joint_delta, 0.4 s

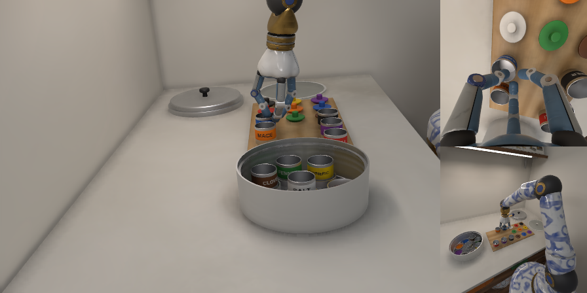R joints 10 29 17 100 -17 45 -145, 562 12 55, 14 -5 -99, -93 33 -15, 17, tips 0 -16 146, 15 9 146, -14 8 147. Torso joints 459. Base. Camera 547 1025 388, 13 -92 -37, -99 -10 -10

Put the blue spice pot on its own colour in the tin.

R498510497506494484506485t500508500i494496500m508495500 B500500500
